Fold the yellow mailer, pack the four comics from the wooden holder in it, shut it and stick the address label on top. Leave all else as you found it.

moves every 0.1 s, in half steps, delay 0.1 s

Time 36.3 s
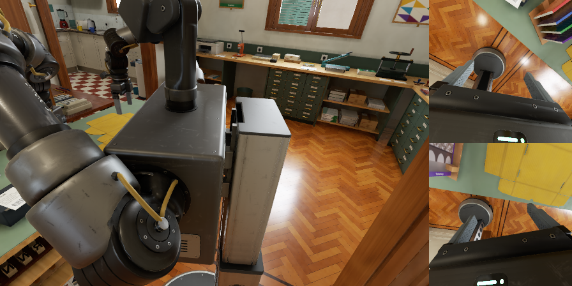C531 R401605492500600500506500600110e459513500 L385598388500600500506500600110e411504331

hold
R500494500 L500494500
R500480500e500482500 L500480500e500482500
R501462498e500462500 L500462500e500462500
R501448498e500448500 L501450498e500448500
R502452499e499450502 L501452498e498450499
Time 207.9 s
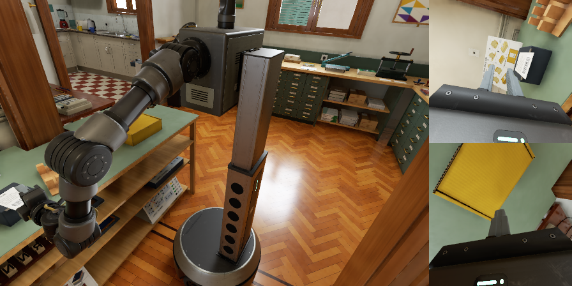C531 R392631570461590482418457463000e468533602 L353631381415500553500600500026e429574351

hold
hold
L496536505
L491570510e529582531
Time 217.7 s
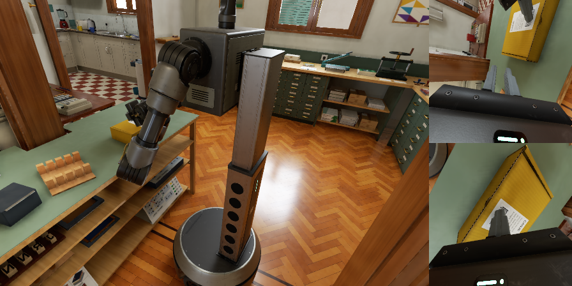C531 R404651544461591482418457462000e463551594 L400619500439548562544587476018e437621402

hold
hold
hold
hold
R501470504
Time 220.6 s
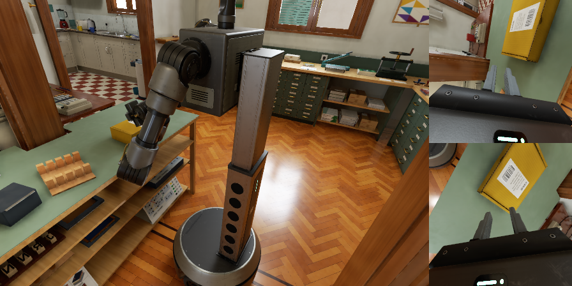C531 R419624572461590482418457462038e487528617 L400619500439548562544587476018e437621402

hold
hold
hold
hold
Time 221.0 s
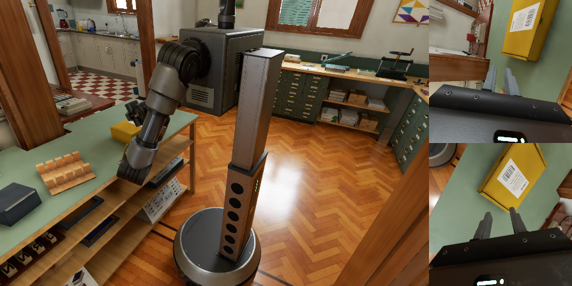C531 R419624572461590482418457462038e487528617 L400619500439548562544587476018e437621402

done
